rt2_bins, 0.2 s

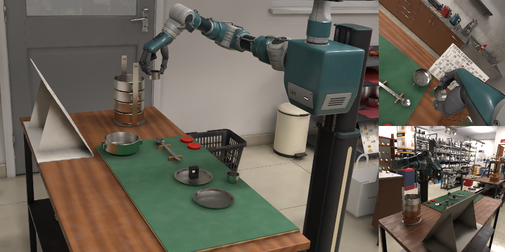R 473 -359 287, 1 -1 -100, 100 7 1, 35, tips 16 22 124, 24 72 125, 7 73 125, -10 43 56, -22 42 51. Base. Camera 1129 1318 737, -41 -85 -34, -91 41 5

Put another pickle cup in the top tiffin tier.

0 129 91 138 127 128 121 201 127 125 129 128 129 128 128 129 128 128 128 128 128 128 128 128 128 128
